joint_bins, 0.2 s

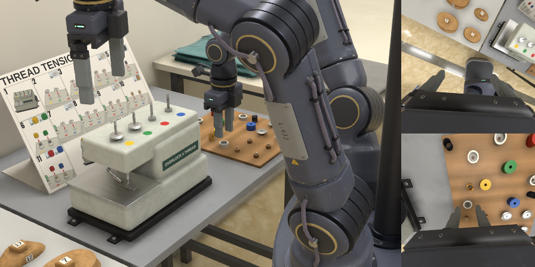R joints 16 24 -15 105 -17 43 2, 399 -410 55, 1 0 -100, -34 -94 0, 35. L joints -16 14 4 62 -21 110 14, 424 222 430, 0 0 -100, 0 -100 0, 110. Torso joints 399. Base. Camera -12 1118 808, 27 -86 -43, -96 -28 -3

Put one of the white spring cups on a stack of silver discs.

127 128 128 129 128 128 129 81 128 128 128 128 128 128 128 255 128 128 128 128
